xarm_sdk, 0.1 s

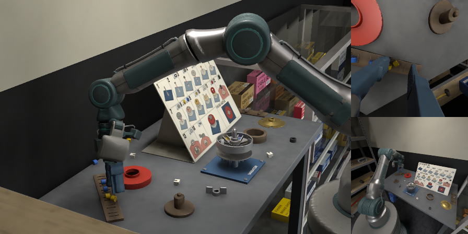R 506 436 61, -24 12 -96, -88 39 27, 47. Base. Camera -420 1112 719, 67 -64 -38, -70 -72 -1
arm.set_servo_cartesian([505.5, 435.9, 60.8, 164.2, 0.7, -113.9])
arm.set_gripper_position(443)
base.move(0.0, 0.0, 0.0)

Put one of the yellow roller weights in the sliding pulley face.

arm.set_servo_cartesian([516.8, 432.0, 56.1, 162.2, 0.5, -134.0])
base.move(-0.2, 0.0, 0.0)
